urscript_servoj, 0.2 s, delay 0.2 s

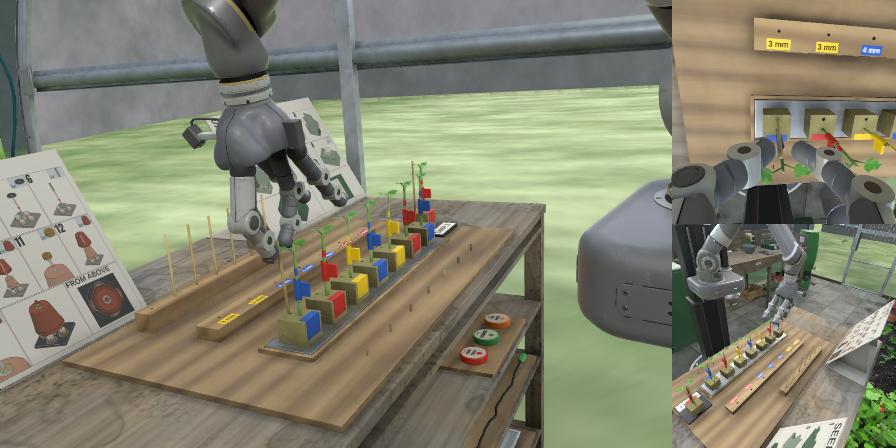R joints -62 34 -54 108 7 63 61, 545 129 156, 2 -13 -99, 17 -98 14, 14, tips 0 -20 176, 30 122 159, 0 17 178, -30 120 161. Torso joints 813. Camera -17 679 381, 62 -74 -26, -78 -62 -8
servoj([-1.0813, 0.5906, -0.9496, 1.8925, 0.1243, 1.0959, 1.0585])
rq_move(231)
set_thumb([0.000, -0.020, 0.176])
set_index([0.030, 0.122, 0.159])
set_middle([0.000, 0.017, 0.178])
set_ring([-0.030, 0.120, 0.161])
set_torso([0.813])

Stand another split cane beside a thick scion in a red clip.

servoj([-1.0922, 0.5733, -0.9633, 1.8833, 0.0981, 1.1230, 1.0607])
rq_move(230)
set_index([0.030, 0.125, 0.156])
set_middle([0.000, 0.018, 0.178])
set_ring([-0.030, 0.125, 0.157])
